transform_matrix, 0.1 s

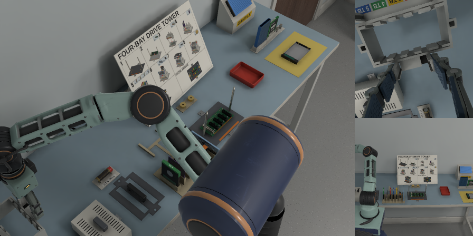R 475 347 138, 0 0 -100, 99 12 0, 66. Base. Camera -198 462 1212, 45 -46 -76, -68 -74 4
matrix: -0.117 0.993 0.000 0.475 0.993 0.117 0.000 0.347 0.000 0.000 -1.000 0.138; gripper: 0.066
base: 0.000 0.000 0.000

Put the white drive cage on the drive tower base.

matrix: -0.126 0.992 0.000 0.474 0.992 0.126 0.000 0.343 0.000 0.000 -1.000 0.191; gripper: 0.056
